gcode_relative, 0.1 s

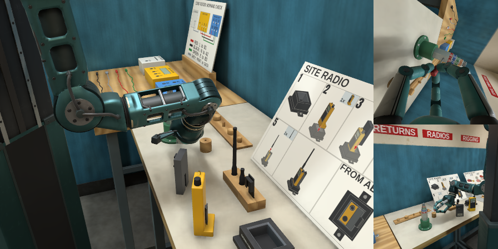R 158 329 96, -56 76 -34, 1 42 91, 9, tips 0 -13 151, 10 6 152, -12 7 152. Base. Camera 514 -451 482, -36 84 -42, 93 37 -5

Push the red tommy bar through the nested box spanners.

G91 G1 X-3.9 Y5.1 Z-0.5 A0.0 B0.0 C0.0 S0.0
